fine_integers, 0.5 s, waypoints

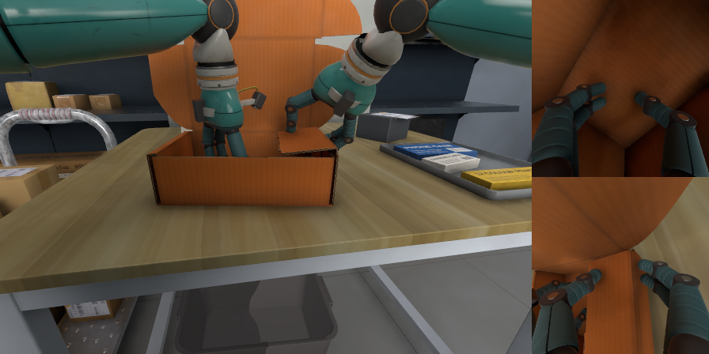R 621 -137 82, 65 24 -72, -10 -91 -40, 52, tips 0 -35 145, 12 32 146, -12 36 146. L 590 15 22, 14 -4 -99, -87 -48 -10, 39, tips 0 29 145, 12 -28 146, -12 -28 146. Base. Head -6 22. Camera 180 -9 177, 92 -10 -37, -10 -99 0
62099,-13695,8224,-26096,3322,-9343,5250,0,-3527,14490,1151,3232,14638,-1152,3635,14621,58999,1500,2232,-26649,15732,-2133,3926,0,2859,14481,1152,-2783,14612,-1152,-2771,14625,0,0,0,-1037,3828

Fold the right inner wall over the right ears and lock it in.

62538,-15041,4955,-29039,1906,-12276,5730,0,-3986,14502,1151,3693,14641,-1152,3674,14623,58996,1566,848,-26648,15468,-2257,4835,0,3803,14775,1152,-2862,14620,-1151,-2857,14649,-8,1,4,-1031,3830
